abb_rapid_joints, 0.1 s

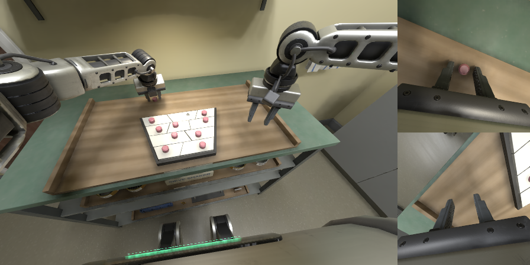R joints 108 58 -107 117 -82 84 -98, 388 -234 914, 0 0 -100, 41 91 0, 40. L joints 88 13 -104 51 -104 64 59, 660 136 832, 39 11 -92, 25 -97 -1, 40. Torso joints 347. Base. Head -7 51. Camera 115 -9 1214, 62 -8 -78, -12 -99 0
T_ROB_R: MoveAbsJ [108.1,58.2,-107.1,117.5,-82.5,84.2,-98.1], vmax, fine, tool0;
T_ROB_R: g_MoveTo 39.8;
T_ROB_L: MoveAbsJ [87.6,13.0,-103.8,51.2,-103.7,64.2,59.3], vmax, fine, tool0;
T_ROB_L: g_MoveTo 39.6;
Set_torso [347.1];
Set_base [0.0,0.0,0.0];
Set_head [-7.0,51.0];

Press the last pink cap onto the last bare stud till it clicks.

T_ROB_L: MoveAbsJ [87.6,13.0,-103.8,51.3,-103.8,64.2,59.4], vmax, fine, tool0;
Set_head [-6.9,50.9];
